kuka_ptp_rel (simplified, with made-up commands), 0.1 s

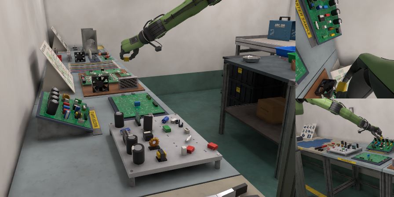R joints -24 68 69 -29 38, 336 -756 180, -14 -71 -69, 97 -24 5, 12, tips 17 28 124, 15 65 125, 7 45 63, -10 43 56. Torso joints 879. Base. Camera 954 384 414, -51 -79 -33, -84 55 -2

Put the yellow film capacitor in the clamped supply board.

PTP_REL {A1 -0.10, A2 0.01, A3 0.02, A4 0.01, A5 0.08}
GRIP(0.0)
SET_torso({t1 -8.9})
